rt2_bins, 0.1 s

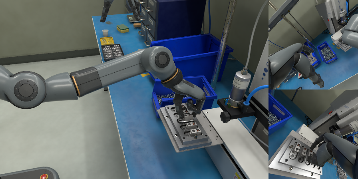R 791 -292 192, 0 -19 -98, 98 -21 4, 13, tips 18 25 123, 25 64 124, 6 45 63, -14 43 57. L 628 -6 423, 0 0 -100, -100 0 0, 96, tips 17 13 122, 29 -106 123, 6 -107 125, -18 -107 121. Camera 502 -787 692, 18 79 -59, 98 -22 0

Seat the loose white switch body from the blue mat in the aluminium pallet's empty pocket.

0 128 127 127 137 129 128 255 128 128 128 128 128 128 128 128 128 128 128 128 128 128 128 128 128 128 0 128 128 128 128 128 128 128 128 128 128 128 128
